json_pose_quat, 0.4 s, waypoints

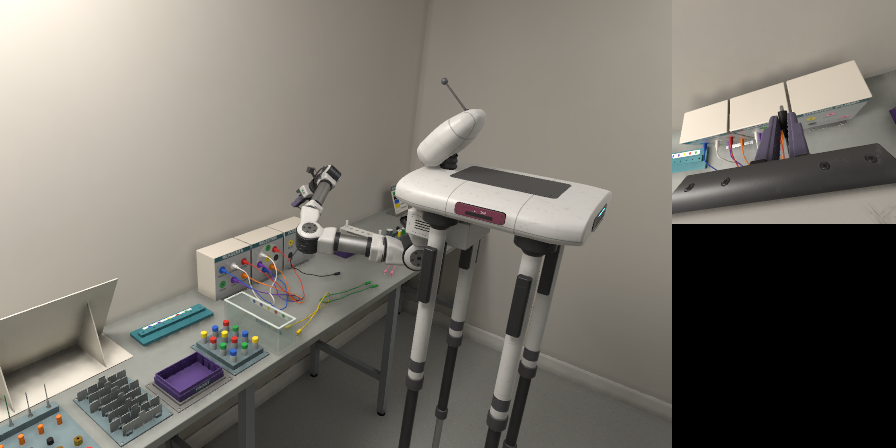R 854 -96 328, 72 7 -69, -2 -99 -12, 11. Base. Camera -394 1360 966, 54 -76 -35, -80 -60 6
{"arm": {"position": [0.854, -0.096, 0.328], "rotation": [0.052, -0.918, 0.033, -0.391], "gripper": 0.011}, "base": [0.000, 0.000, 0.000]}

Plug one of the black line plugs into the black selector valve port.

{"arm": {"position": [0.848, -0.073, 0.208], "rotation": [0.257, -0.895, 0.114, -0.346], "gripper": 0.000}}
